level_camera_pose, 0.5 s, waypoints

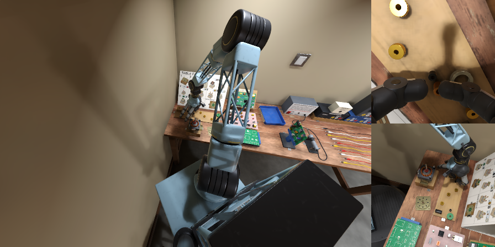R 72 796 733, 0 100 0, -73 0 -68, 12, tips 0 -18 158, 30 125 157, 0 17 160, -30 125 157. Base. Camera 836, 0 80 60, 100 0 0
R518699433500600500427500432012t500500500i500500500m500500500r500500500 B500500500

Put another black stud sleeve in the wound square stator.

R518704433500600500427500432012
